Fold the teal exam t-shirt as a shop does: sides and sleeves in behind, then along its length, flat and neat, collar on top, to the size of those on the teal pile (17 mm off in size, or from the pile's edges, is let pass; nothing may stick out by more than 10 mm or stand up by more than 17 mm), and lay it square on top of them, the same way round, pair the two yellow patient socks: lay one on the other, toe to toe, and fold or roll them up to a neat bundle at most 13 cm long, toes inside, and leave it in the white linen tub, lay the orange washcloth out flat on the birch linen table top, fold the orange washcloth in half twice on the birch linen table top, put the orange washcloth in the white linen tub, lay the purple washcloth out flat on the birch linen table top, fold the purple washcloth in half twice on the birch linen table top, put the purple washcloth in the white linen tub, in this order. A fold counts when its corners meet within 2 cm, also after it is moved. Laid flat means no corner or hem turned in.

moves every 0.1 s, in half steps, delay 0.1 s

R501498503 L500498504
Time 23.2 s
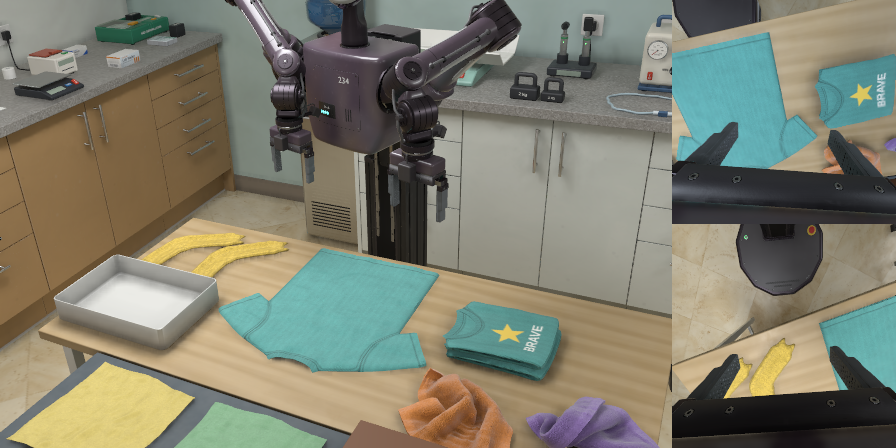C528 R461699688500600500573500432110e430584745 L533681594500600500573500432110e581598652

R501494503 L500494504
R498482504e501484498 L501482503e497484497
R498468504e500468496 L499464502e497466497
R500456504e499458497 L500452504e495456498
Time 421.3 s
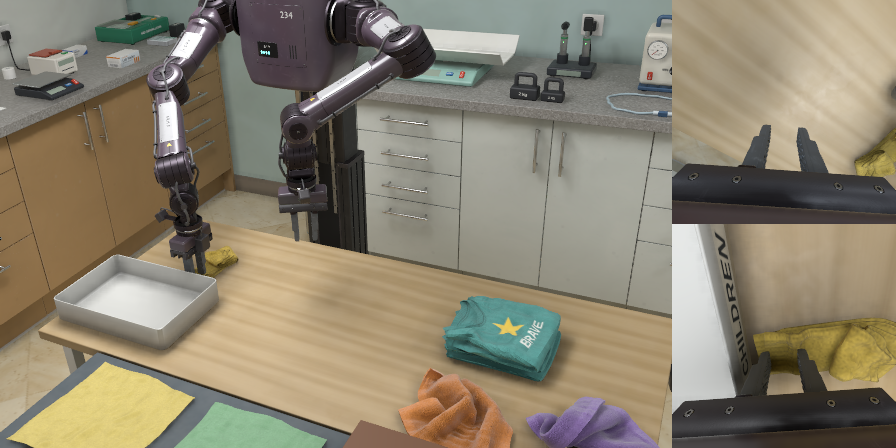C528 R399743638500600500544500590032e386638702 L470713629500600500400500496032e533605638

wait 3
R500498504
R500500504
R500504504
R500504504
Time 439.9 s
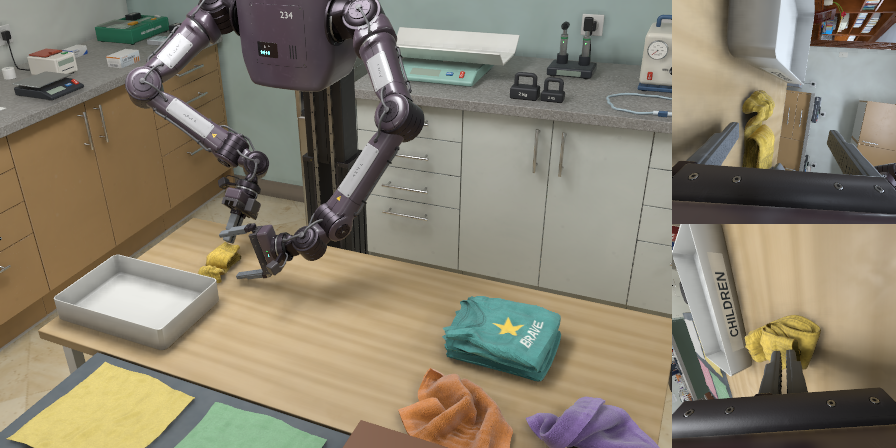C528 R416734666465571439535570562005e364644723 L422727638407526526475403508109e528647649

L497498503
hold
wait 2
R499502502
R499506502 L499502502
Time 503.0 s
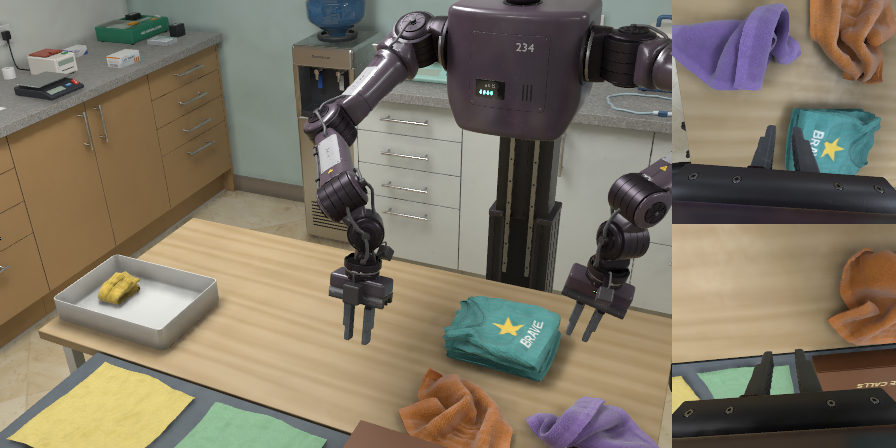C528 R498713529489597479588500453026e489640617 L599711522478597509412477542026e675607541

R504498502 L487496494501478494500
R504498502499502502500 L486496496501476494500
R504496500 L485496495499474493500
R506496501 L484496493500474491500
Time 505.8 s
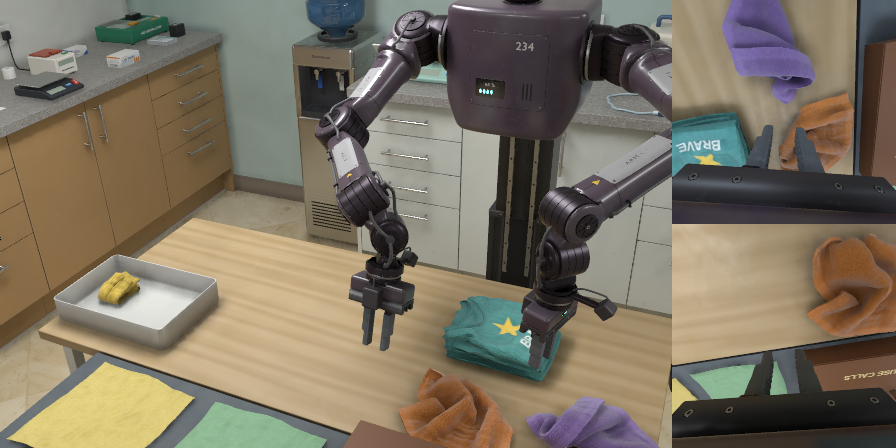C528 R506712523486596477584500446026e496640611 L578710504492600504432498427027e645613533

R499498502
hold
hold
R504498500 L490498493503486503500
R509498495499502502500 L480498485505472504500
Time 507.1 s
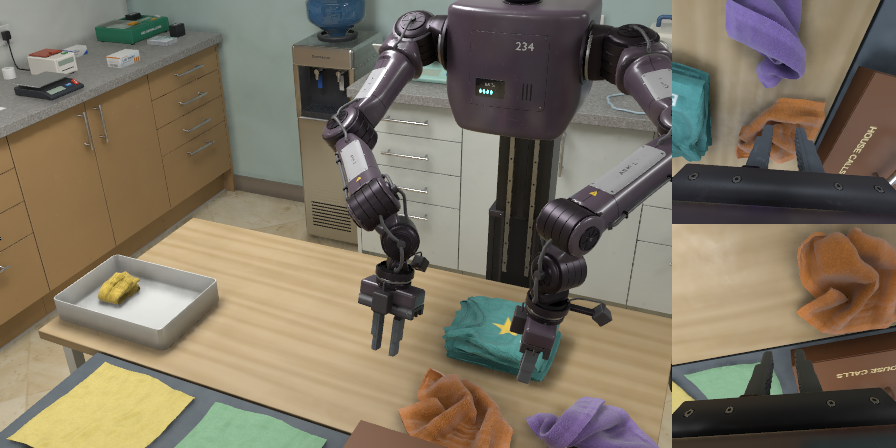C528 R511712518484596477583500444026e500639607 L569710495483598505471500404027e638617533

R511498496498502499500 L482498486498474505500
R511498496497502501500 L484498487498474505500
R511498496 L484500487500474504500
R511498496500502500500 L486502487500474504500
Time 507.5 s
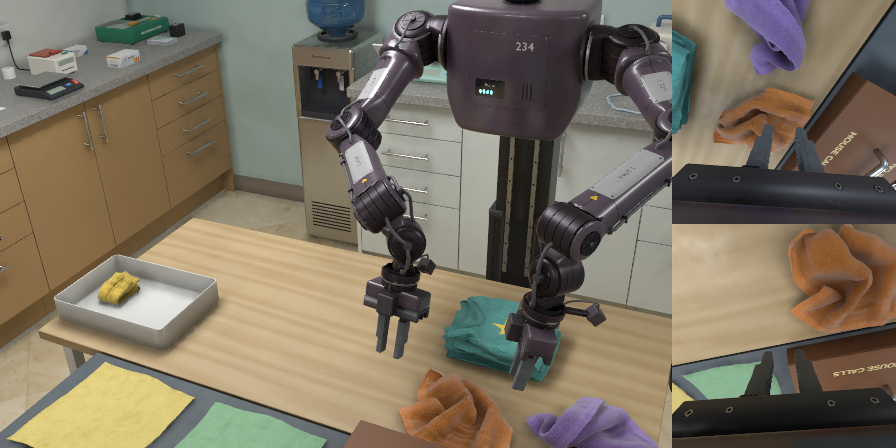C528 R513712516483596477582500442026e502639605 L565710491478598501492499400027e637619534

R508498497500504500500 L486500487498476504500
R508498497 L486500487498478504500
R511498496497502501500 L486500487498478504500
R510498498 L487502490500478504500
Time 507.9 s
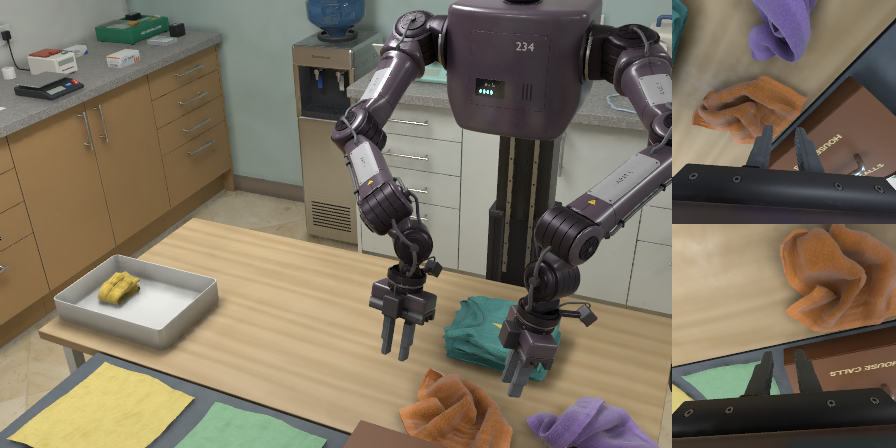C528 R515712515483596477581500441026e504639603 L562711488476597496511499401027e635621534

R509498500 L489500491500478504500
R507498499500502500500 L491500492498480504500
R508498497 L490500493498482504500
R510498498497502501500 L490502493498482504500
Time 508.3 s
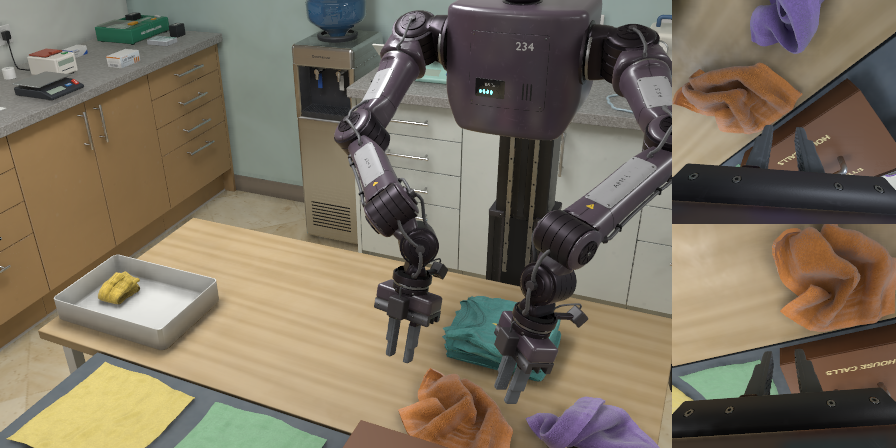C528 R517712513482595476580500440026e506639602 L559711484474596492527499404027e634623535

R507498499 L492502494498482504500e483502499
R506498501 L492500494500484504500
R504498500500502500500 L493498495501486503500
R504498500 L493498495499488502500
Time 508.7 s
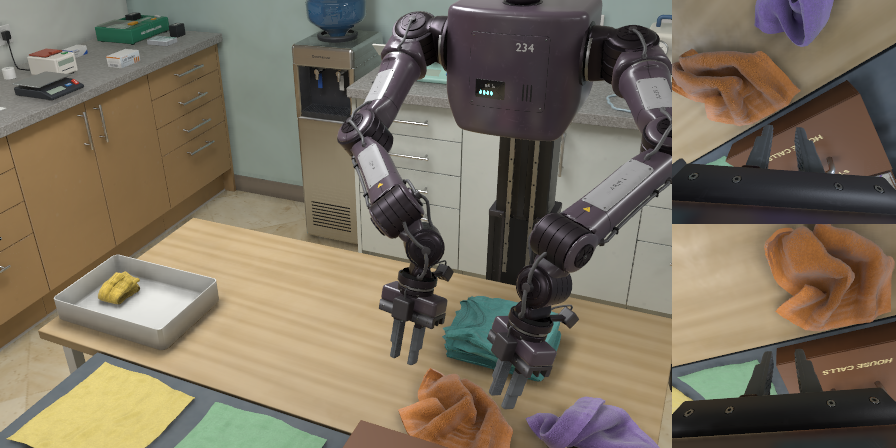C528 R519712512481595476579500439026e508639601 L557712482472595488540500408027e633624535

L496500500499492502500
hold
hold
hold
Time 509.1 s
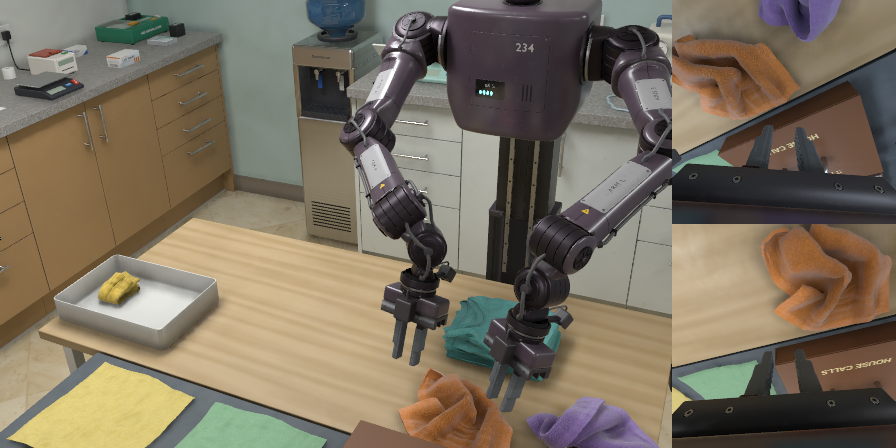C528 R519713512481595476579500438026e509639601 L556712481472595486545501411027e632625535

hold
hold
L502496505
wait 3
R500502504 L501502503
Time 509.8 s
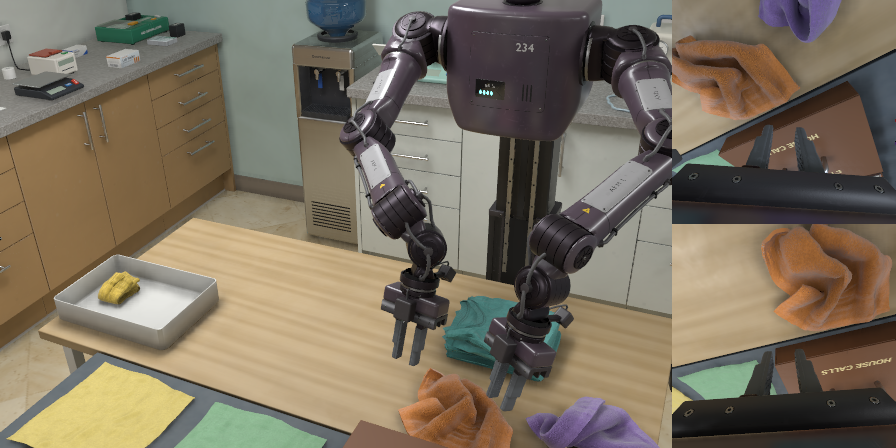C528 R519713512481595476579500438026e509639601 L556712481472595486545501411027e633624535

R500514504e504510495 L501516503e486518503
R500532504e504526495 L500532504e486534503
R498544504e506536496 L500544504e484542502
R499542502e506536496 L499542502e484540502
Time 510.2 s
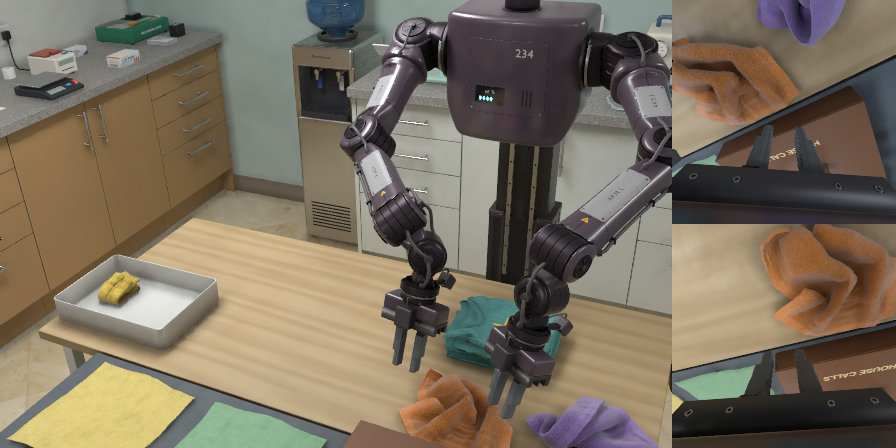C528 R519718512481595476579500438026e509642601 L556718481472595486545501411027e632628535

R500538504e504536495 L500538504e487540501
R500534504e504536495 L500532504e488540501
R500534504e504536495 L500532504e488540501
R500528504e504534495 L500528504e489536500
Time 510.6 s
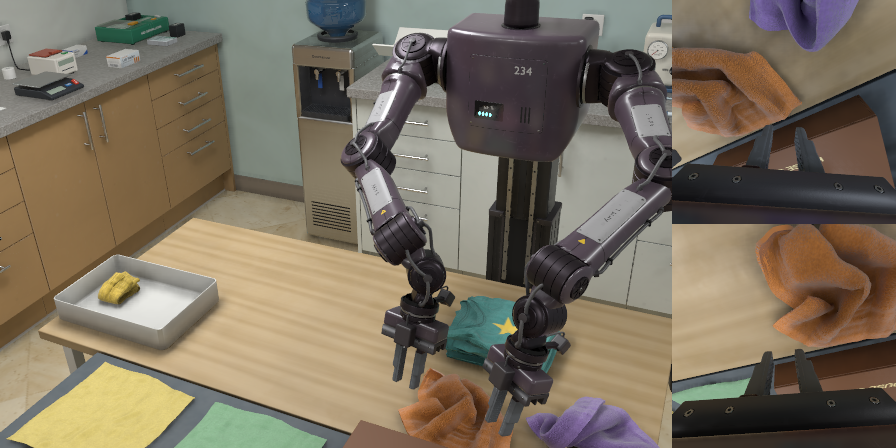C528 R519727512481595476579500438026e509651601 L556727481472595486545501411027e632637535

Re502520495 Le491522500
hold
hold
hold
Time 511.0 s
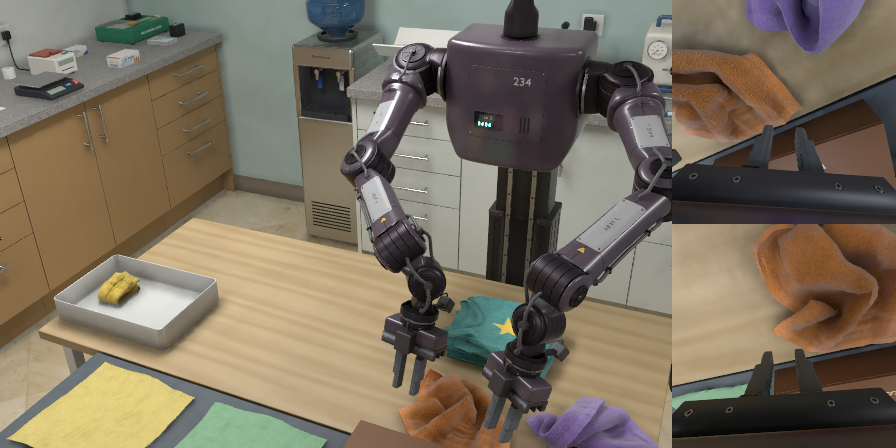C528 R519730512481595476579500438026e508656600 L556729481472595486545501411027e633642535

hold
R501510503500500500503 L498508504
R502518501500502500500 L498518504499502497500
R502522501501502498500 L498524504
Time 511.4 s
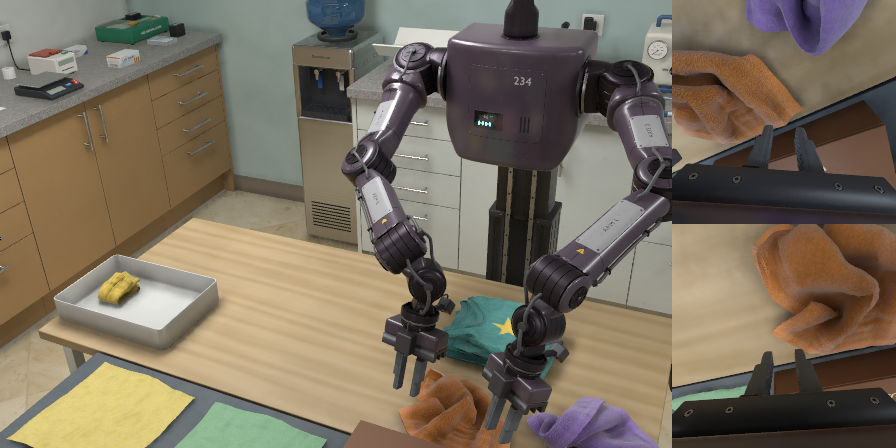C528 R520731512481595476579500438026e509656600 L556731481472595486545500411027e632642535

R503524499501502498500 L498524504501502498500
R503528499501502498500 L498528504501502498500
R504530500501502498500 L497530503501502498500
R502530501503502499500 L498530504
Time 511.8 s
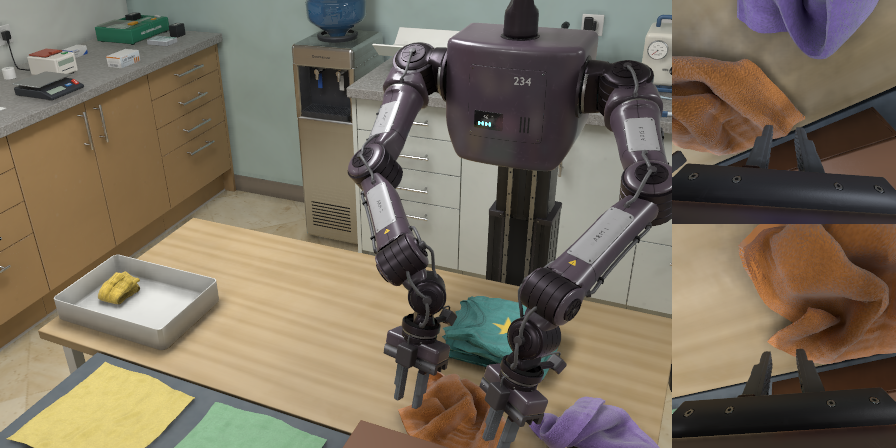C528 R520737510482596477578500437029e512657599 L555737481474596487543500410027e628644536

R504526502 L498526504499502497500
R502522501500502500500 L500522504499502497500
R501518503 L500516504
R500508504 L499508506501500498500
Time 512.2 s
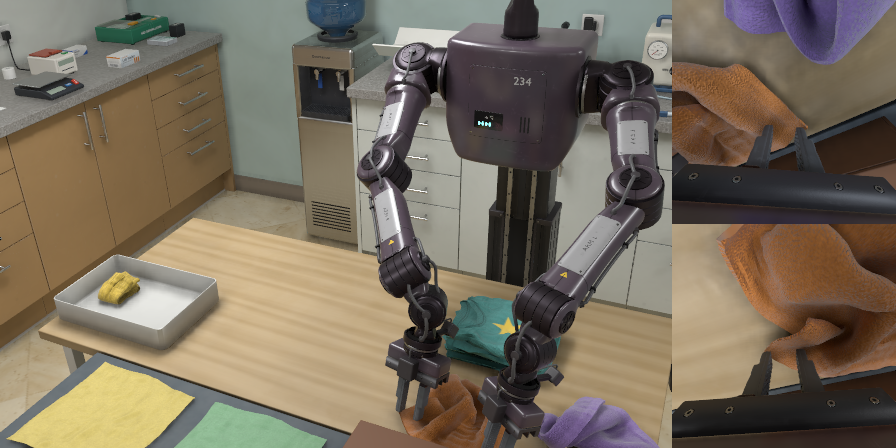C528 R521744510482596479577500436029e517657598 L555743481475596488543500409027e622647538

R502500505501500498497 L502500505
R500498504501500498496
R500498504500500500509
hold
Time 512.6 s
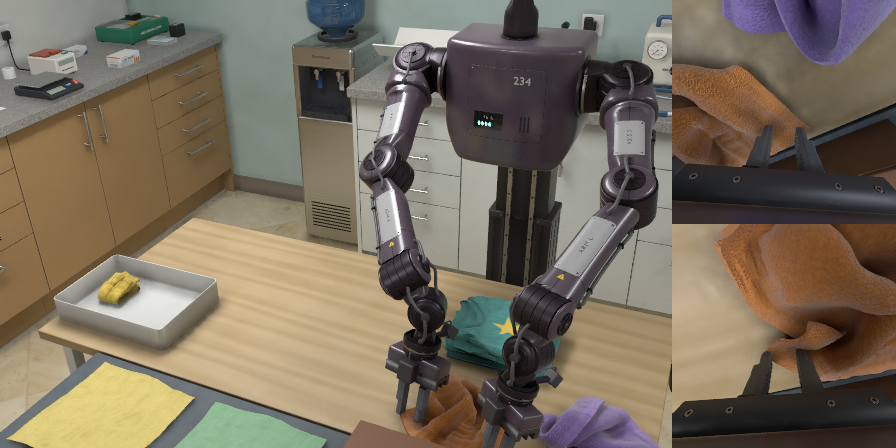C528 R521744510483596479577500436029e518657597 L555744481476596488542500409027e620648539

hold
hold
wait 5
R499498506
hold
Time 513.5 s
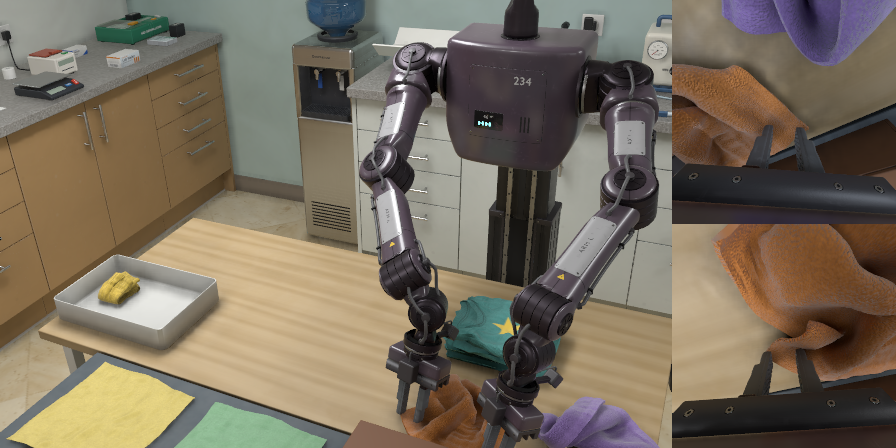C528 R521744510482596479577500436028e518657597 L555744481476596488543500409027e620648539

hold
hold
L500500504
R500500504
R498502504 L499502506
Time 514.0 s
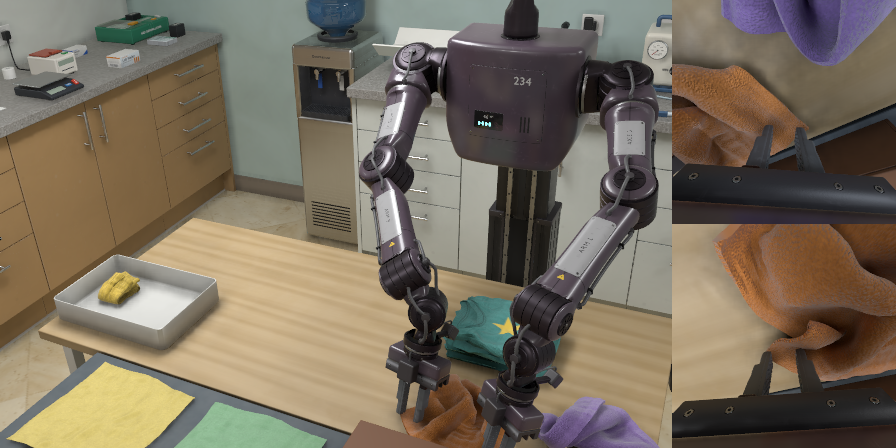C528 R521744510482596479577500436028e518657597 L555744481476596488543500410027e620648539

hold
hold
R498502504 L500502504
hold
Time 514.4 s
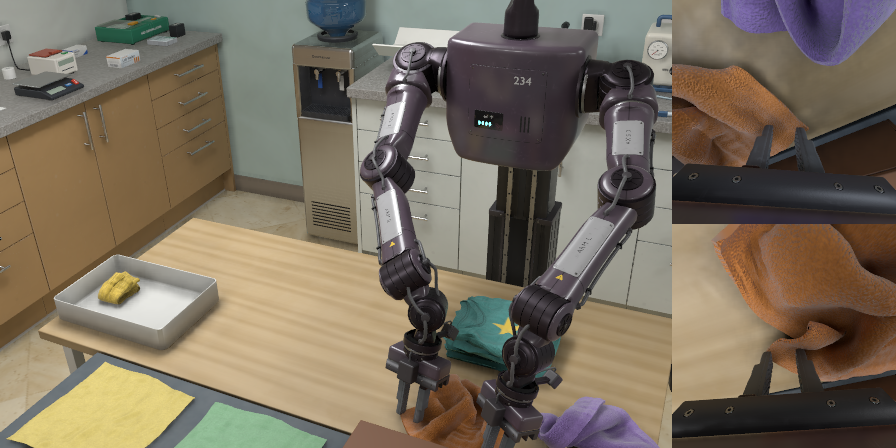C528 R521744510482596479577500436028e518657597 L555745481476596488543500410027e619648539

L500502504
L500504504
R498504504
hold
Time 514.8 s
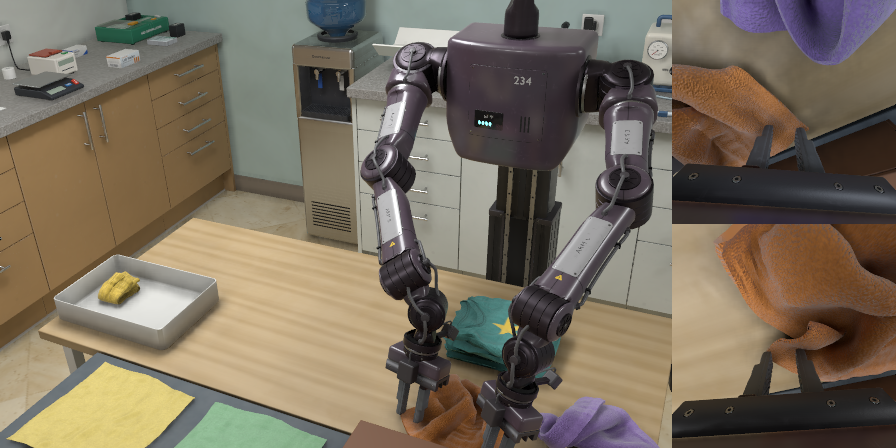C528 R521744510482596479577500436028e518657597 L555745481476596488543500410027e619648540

R498502504
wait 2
R500502504500500500495 L500504504500500500495
L499504506
R501504503
L499504508
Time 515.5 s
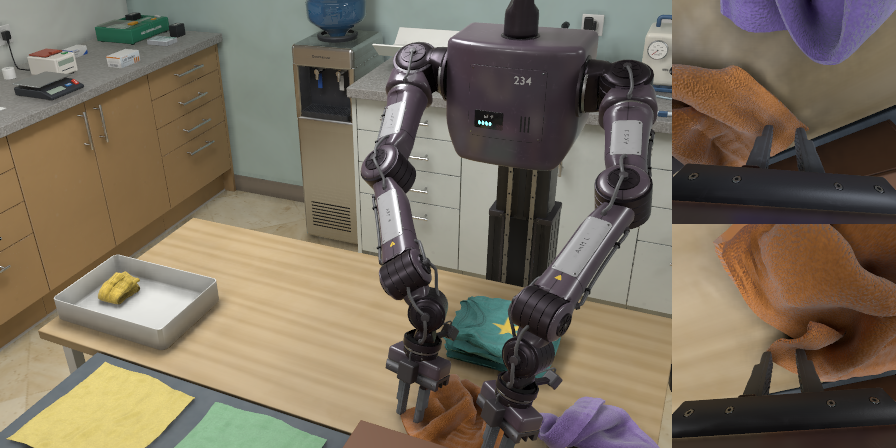C528 R521745510482596479577500436028e518657597 L555745481476596488543500410026e618648540

R501504503500500500495 L500502509500500500495
R501502503 L500504509
R501502503500500500495 L500504509500500500495
R504504502
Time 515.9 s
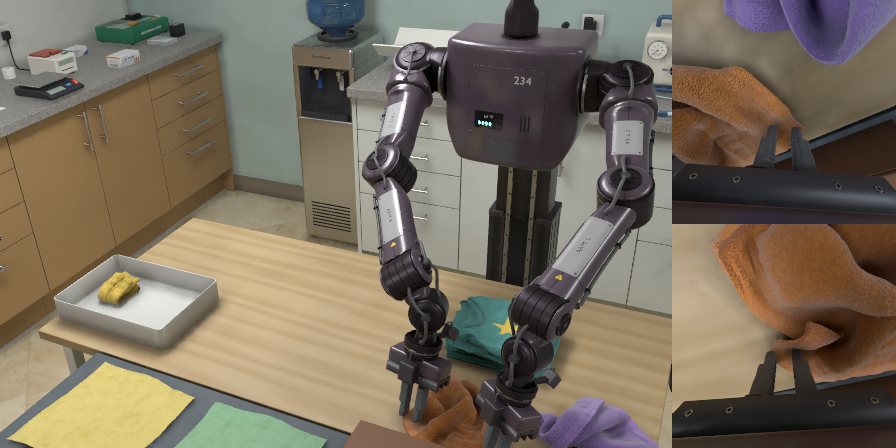C528 R521745509482596479577500436019e519657597 L554745481475596488543500410017e619648539

R504502502500502500495 L500504509500500500497
hold
R501504503498500499497 L501506507500500500497
L501504507
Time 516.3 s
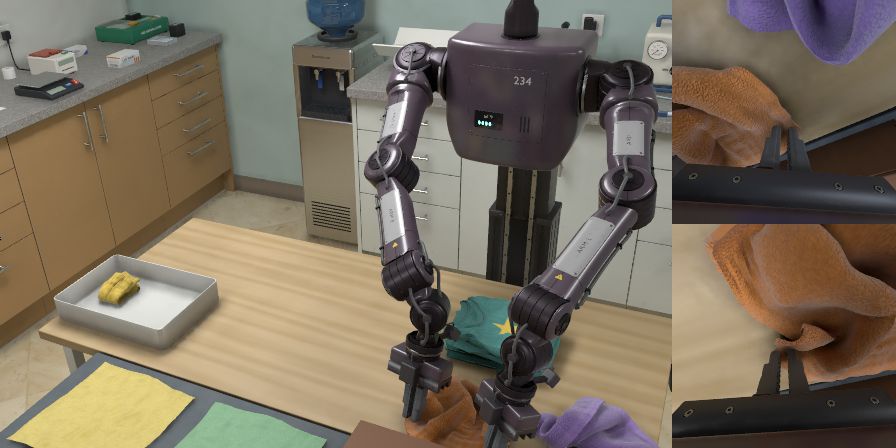C528 R522745509482596479576500435008e520657596 L554745482475596488543500410008e620648539

R499504506500500500497
hold
hold
hold
